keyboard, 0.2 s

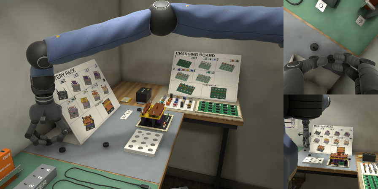R -358 488 749, -7 100 4, -98 -6 -21, 12, tips 0 -19 158, 15 16 160, -15 15 160. Base. Camera 1320, 0 35 94, 100 -1 0

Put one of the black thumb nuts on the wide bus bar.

> d40 r14 s16 x12
